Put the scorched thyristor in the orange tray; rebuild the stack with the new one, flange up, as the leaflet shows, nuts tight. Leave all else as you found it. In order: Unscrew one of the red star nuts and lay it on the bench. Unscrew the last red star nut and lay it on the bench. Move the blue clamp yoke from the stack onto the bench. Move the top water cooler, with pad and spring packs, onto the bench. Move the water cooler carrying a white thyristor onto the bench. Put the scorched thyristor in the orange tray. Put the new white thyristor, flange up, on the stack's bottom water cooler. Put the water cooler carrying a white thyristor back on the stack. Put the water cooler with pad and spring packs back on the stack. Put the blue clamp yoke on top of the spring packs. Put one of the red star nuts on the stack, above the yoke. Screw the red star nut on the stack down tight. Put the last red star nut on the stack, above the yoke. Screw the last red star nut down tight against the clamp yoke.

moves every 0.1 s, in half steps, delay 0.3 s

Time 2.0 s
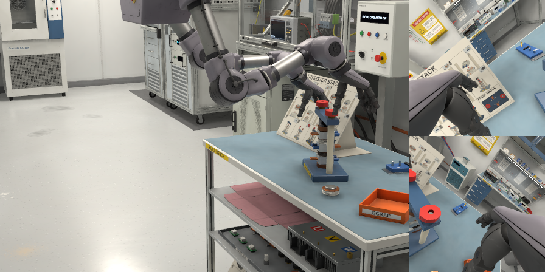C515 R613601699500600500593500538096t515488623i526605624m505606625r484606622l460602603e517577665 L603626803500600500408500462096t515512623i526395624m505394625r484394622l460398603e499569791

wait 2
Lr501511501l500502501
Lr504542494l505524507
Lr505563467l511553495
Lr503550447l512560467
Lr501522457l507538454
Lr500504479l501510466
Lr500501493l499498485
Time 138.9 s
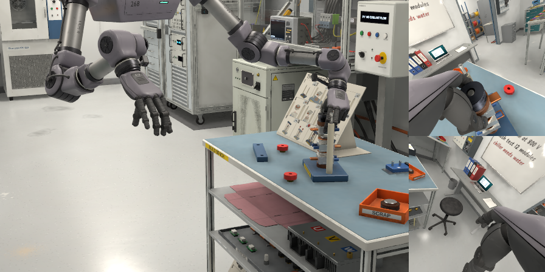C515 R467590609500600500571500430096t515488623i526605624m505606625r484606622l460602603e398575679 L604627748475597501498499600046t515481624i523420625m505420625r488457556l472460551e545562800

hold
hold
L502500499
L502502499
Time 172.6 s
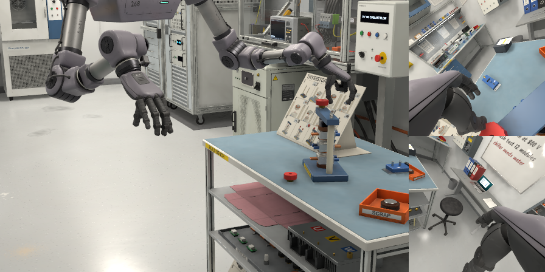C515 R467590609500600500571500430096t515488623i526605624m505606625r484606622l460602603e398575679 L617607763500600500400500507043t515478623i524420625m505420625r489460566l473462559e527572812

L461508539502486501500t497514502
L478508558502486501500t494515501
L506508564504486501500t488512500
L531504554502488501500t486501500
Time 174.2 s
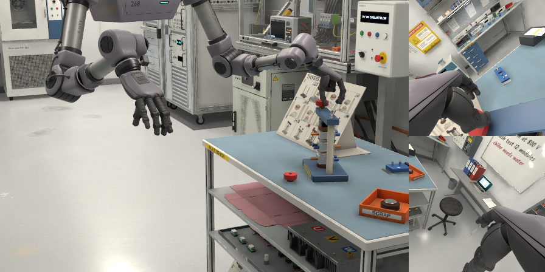C515 R467589608500600500571500430096t515488623i526605624m505606625r484606622l460602603e398575679 L609607764501600499406500467046t526481624i524420625m505420625r489460566l473462559e521577804

L546498514500488500500t493492500
L547500488500486500500t498490500
L532500465500486500500t503489501
L512500447501486498500t507491501
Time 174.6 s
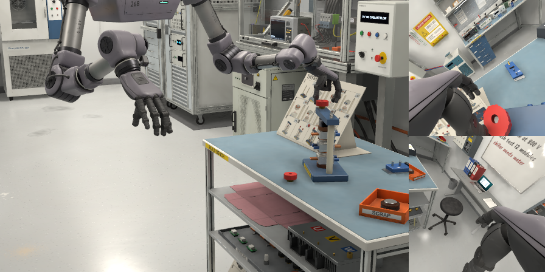C515 R467590609500600500571500430096t515488623i526605624m505606625r484606622l460602603e398575679 L611608776500600500410500457063t511498624i524420625m505420625r489460566l473462559e522575813

L482504450500484500500t507498501
L458506464500484500500t507505501
L446508494502484501500t504510501
L441510522501486502500t500514501
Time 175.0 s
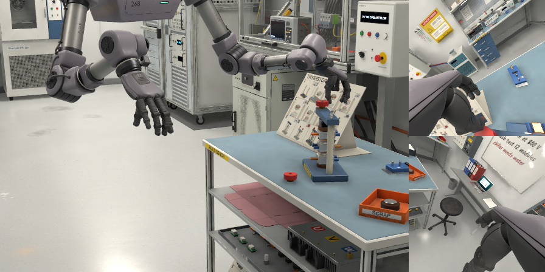C515 R467590608500600500571500430096t515488623i526605624m505606625r484606622l460602603e398575679 L616607767500600499415500447041t513476623i524420625m505420625r489460566l473462559e527575799

L455508546501486502500t494515501
L475508564503486503500t487512500
L505504561502486501500t487500500
L532498542500486500500t493492500
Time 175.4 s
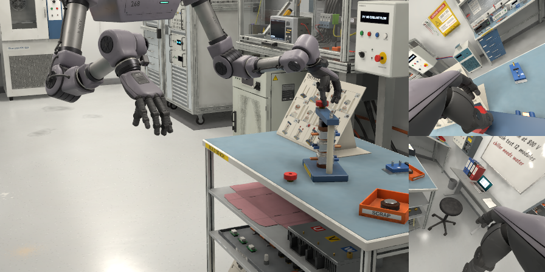C515 R467589608500600500571500430096t515488623i526605624m505606625r484606622l460602603e398575679 L608607767501600499420500440052t527487624i524420625m505420625r489460566l473462559e522577798

L546498521500490500500t498490500
L551498511t502488500
L522498510t505490500
L470498513t504495500
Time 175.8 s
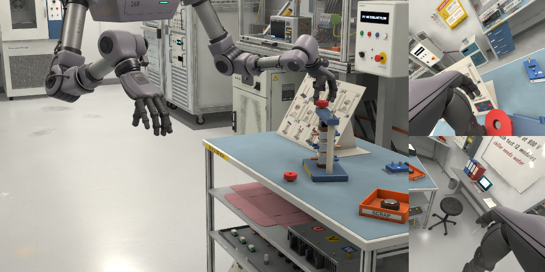C515 R467590609500600500571500430096t515488623i526605624m505606625r484606622l460602603e398575679 L611609778500600500427499431059t509494624i524420625m505420625r489460566l473462559e525575806

L434502501t503499500
L431502471t502501500
L462500440
L495500424
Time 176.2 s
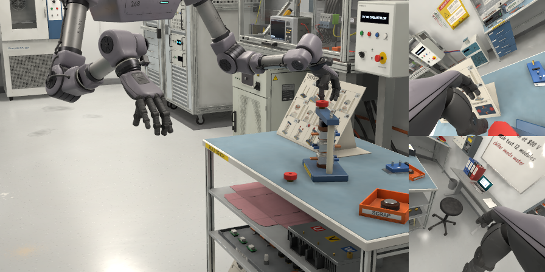C515 R467590609500600500571500430096t515488623i526605624m505606625r484606622l460602603e398575679 L609608780500600500428500431050t514485624i524420625m505420625r489460566l473462559e526574808

L512500437
L511498468
hold
hold
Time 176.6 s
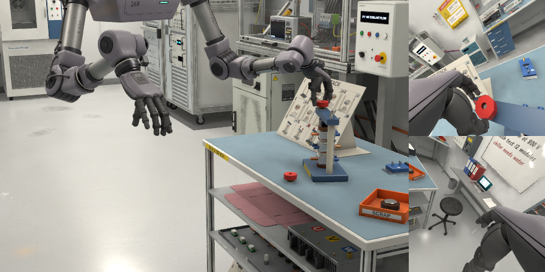C515 R467590608500600500571500430096t515488623i526605624m505606625r484606622l460602603e398575679 L604608766500600500428500431051t515486624i524420625m505420625r489460566l473462559e519578795

Lt500497500i500503500m500503500
Lt500495500i500505500m500505500
Lm500505500
Lt500496500i500504500m500505500
Lt500502500i500504500m500505500
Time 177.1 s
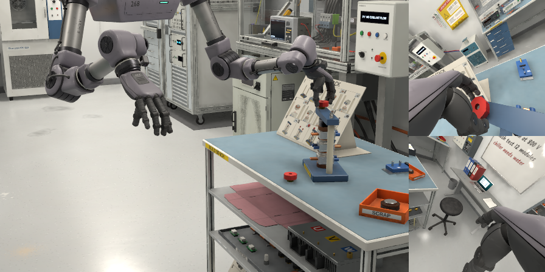C515 R467590609500600500571500430096t515488623i526605624m505606625r484606622l460602603e398575679 L604608766500600500428500431049t515485624i523421625m505421625r489460566l473462559e520578793

Li500504500m500505500
Li500504500m500505500
Li500504500m500505500
Li500504500m500502500
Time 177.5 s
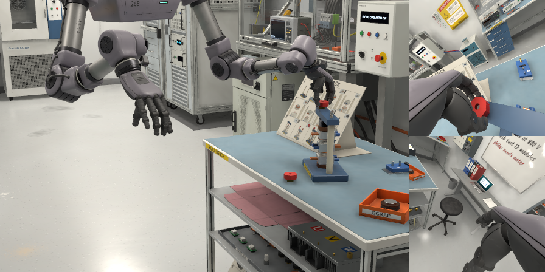C515 R467590608500600500571500430096t515488623i526605624m505606625r484606622l460602603e398575679 L604608766500600500428500431041t515482624i523426625m505427625r489460566l473462559e520578793

Li500504500m500500499
Lt500496500i500501500m500503499
Lt501484498i500506498m500508497r500500498l500500499
Lt502473494i499512496m500514495r500500497l500500497
Lt502471493i499514496m500515495
Lt502470492i499516496m500517494r500500497
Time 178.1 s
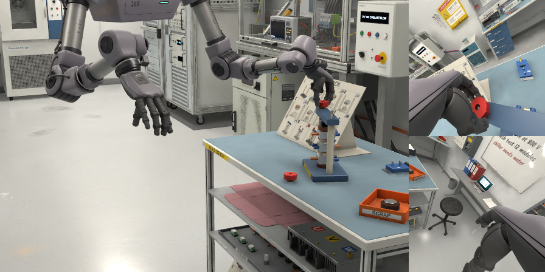C515 R467590609500600500571500430096t515488623i526605624m505606625r484606622l460602603e398575679 L604608766500600500428500431037t515483624i522431625m505431625r489460566l473462559e520578794

Lr500500497l500500498
Lt502469490m500517493l500500498
Lt502468490i499516495r500500497l500500498
Lm500518493l500499498
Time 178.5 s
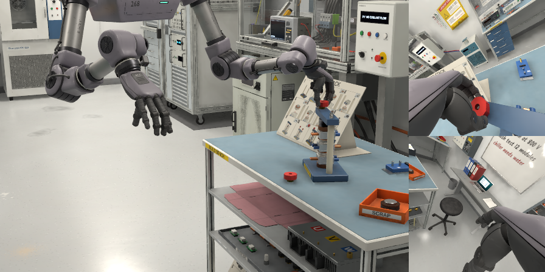C515 R467590609500600500571500430096t515488623i526605624m505606625r484606622l460602603e398575679 L604608766500600500428500431033t515480624i522432625m505432625r489460562l473462556e520578793

Lt502467490i499517495r500499497l500499498
Lt503467489l500499498
L498502501t503466489m500519492r500499498l500499498
hold
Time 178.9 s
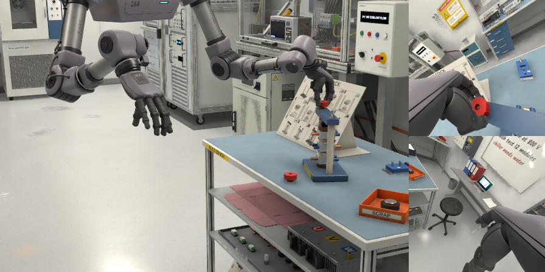C515 R467590609500600500571500430096t515488623i526605624m505606625r484606622l460602603e398575679 L604608766500600500428500431033t515480624i522432625m505432625r489460559l473462554e520578793

hold
L498502501502514501500r500498499l500499499
L498502501502532501500
L498502501500550500500
L498504501500564500500
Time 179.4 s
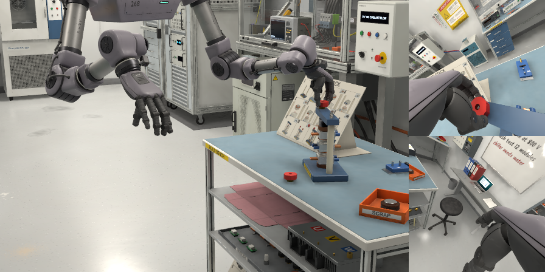C515 R467590608500600500571500430096t515488623i526605624m505606625r484606622l460602603e398575679 L604608766500600500428500431033t515480624i522432625m505432625r488459556l472460551e520578794

L498504501500568500500
L497502503500570500500
L497504503500568500500
L497504503500570500500t500466489m500518492
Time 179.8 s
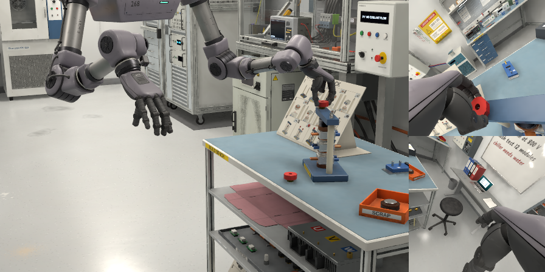C515 R467590608500600500571500430096t515488623i526605624m505606625r484606622l460602603e398575679 L604608765500600500407500464033t516480624i522432625m505433625r488457555l472460550e517578807

L497504503499572502500
L497504503499574502500t497466488i499518494
L497504503500578500500
L495504503498574499500t493467489
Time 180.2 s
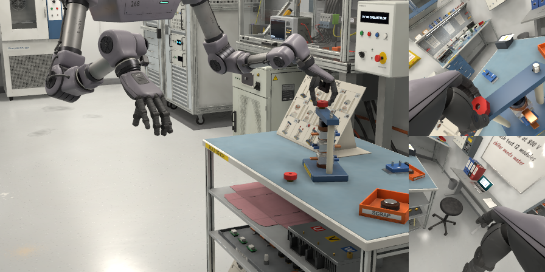C515 R467590608500600500571500430096t515488623i526605624m505606625r484606622l460602603e398575679 L604608766500600500401500513032t520480624i522432625m505433625r488457555l472460550e519572824

L496502501498560501500
L498500499500486500500t488468489i499520494
hold
hold
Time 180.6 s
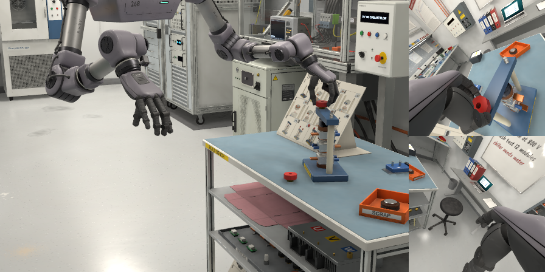C515 R467590609500600500571500430096t515488623i526605624m505606625r484606622l460602603e398575679 L604608766501600501418500557032t525479624i522430626m505433625r488457555l472460550e525564836

Lt503470490
hold
hold
L498500499500508500500
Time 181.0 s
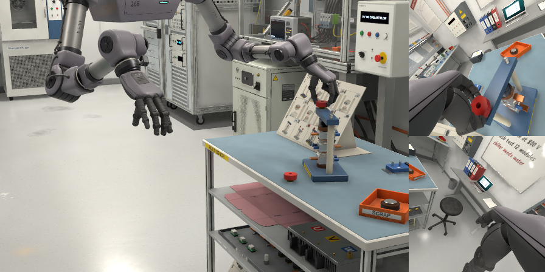C515 R467590609500600500571500430096t515488623i526605624m505606625r484606622l460602603e398575679 L604608766501600500414500550031t512478623i522430625m505433625r488457555l472460550e524565835

L498500499500516500500
L498500499499524502500
L499500498499530502500
L497500497500534500500
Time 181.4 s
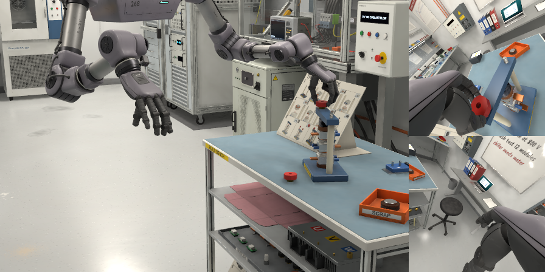C515 R467590609500600500571500430096t515488623i526605624m505606625r484606622l460602603e398575679 L604608766501600500415501553031t513478624i522430626m505433625r488457555l472460550e524565835

L495500497500534500500
L493500496499536502500
L491500494499534502500
L491500494499526502500t497469490i498522493m500514494
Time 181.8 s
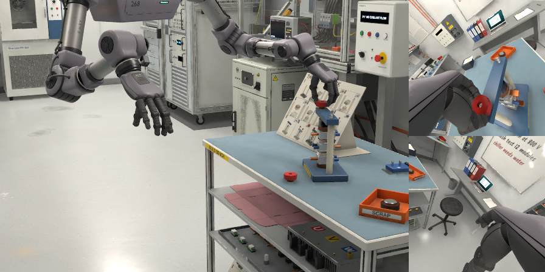C515 R467590609500600500571500430096t515488623i526605624m505606625r484606622l460602603e398575679 L605608766501600501427500569031t517478624i523430626m505435625r488457555l472460550e527560839

L489500493498518501500
L495502497500496500500t494468489
hold
hold
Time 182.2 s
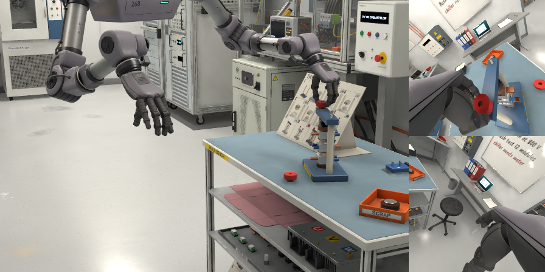C515 R467590609500600500571500430096t515488623i526605624m505606625r484606622l460602603e398575679 L605608767501600501441500581030t520479624i523429626m505437625r488457555l472460550e531556841

Lt493468489
hold
L498502499500500500500
hold
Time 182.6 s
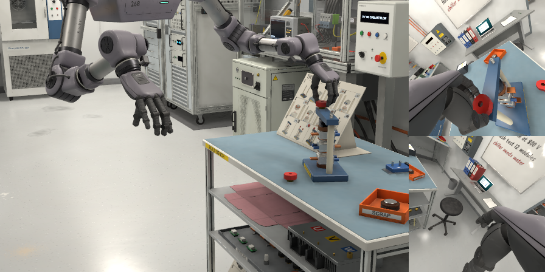C515 R467590609500600500571500430096t515488623i526605624m505606625r484606622l460602603e398575679 L605608767502600502437500577030t519479624i523430626m505437625r488457555l472460550e530557841

hold
hold
L500500500500500500500t492468489m500512494
hold
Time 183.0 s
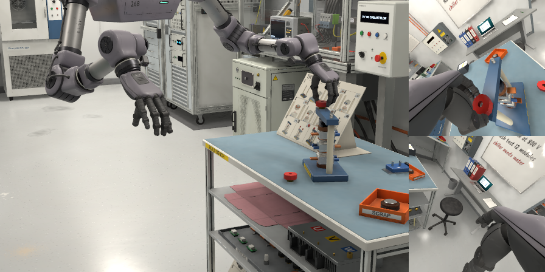C515 R467590609500600500571500430096t515488623i526605624m505606625r484606622l460602603e398575679 L605608767502600502435500576030t518479624i523430626m505437625r488457555l472460550e530557841

hold
hold
L500500500500500500500
hold
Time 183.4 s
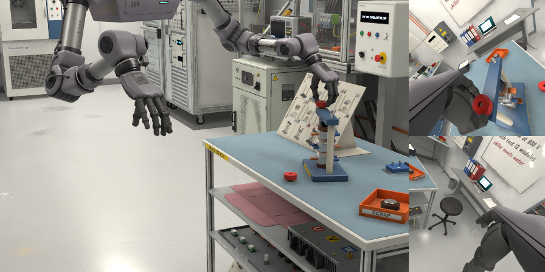C515 R467590609500600500571500430096t515488623i526605624m505606625r484606622l460602603e398575679 L605608767502600501434500575030t517479624i523430626m505436625r488457555l472460550e530558841

hold
hold
Lt495473492i499518495m500511495
Lt497488497i500508498m500505498
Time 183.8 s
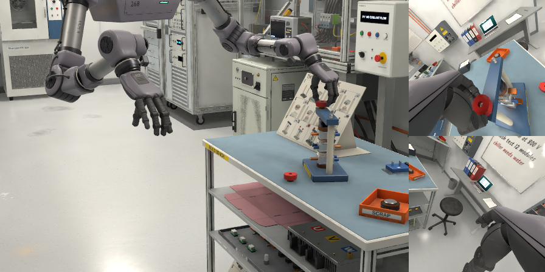C515 R467590609500600500571500430096t515488623i526605624m505606625r484606622l460602603e398575679 L605608767502600501433500574031t516479624i523430626m505436625r488457555l472460550e529558841

Lt500501500i500499500m500499500
hold
Lm500499500
Lt500500499i500499500m500499500
Lt500501500i500498500m500497500
Lt500505500i501494500m500492500r500501502l500501502
Lt499508501i501492500m500484500r500502506l501502505
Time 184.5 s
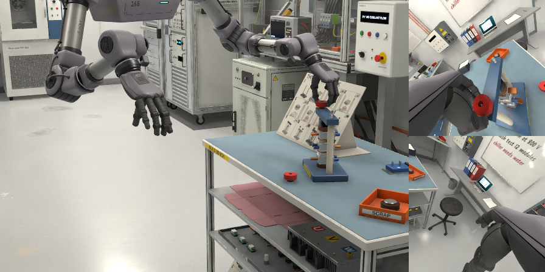C515 R467590609500600500571500430096t515488623i526605624m505606625r484606622l460602603e398575679 L605608767502600501434500575035t516481624i523428626m505435625r488457555l472460550e530558841

Lt499506500m500487500r500503506l501503505
Lt499502500i500497500m500493500r500502506l500502505
Lt500499500r500501505l500501504
Ll500500503
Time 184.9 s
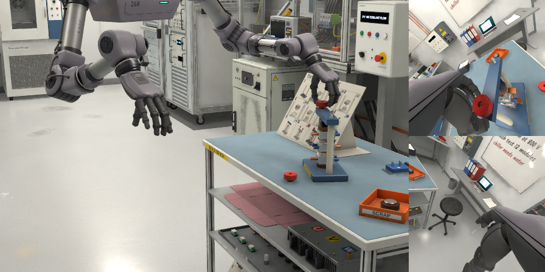C515 R467590609500600500571500430096t515488623i526605624m505606625r484606622l460602603e398575679 L605608767502600501434500575053t515488624i523420626m505421625r489459561l473462555e530558841

hold
Lr500500501
Ll500500501
hold
Lt500501500i500499500m500499500
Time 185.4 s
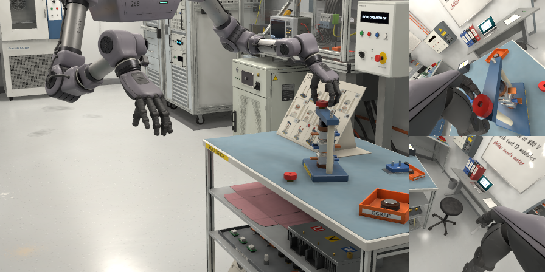C515 R467590609500600500571500430096t515488623i526605624m505606625r484606622l460602603e398575679 L605608767502600501434500575053t515487624i524419626m505419625r489460566l473463560e530558841

L498490499
L497478497
L489468493
L481464487
L463480474
L444504460499502502500
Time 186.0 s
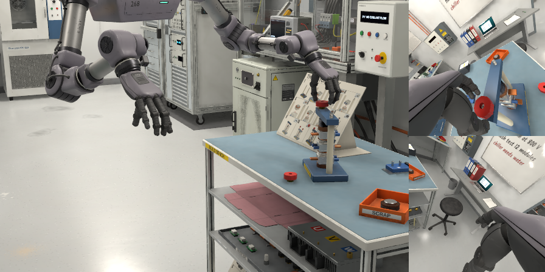C515 R467590609500600500571500430096t515488623i526605624m505606625r484606622l460602603e398575679 L604604766502600501434500575054t515488624i524419626m505418625r489460566l473463560e531555843

L427524448
L422532442499502502500
L421542438
L427552439500502500500
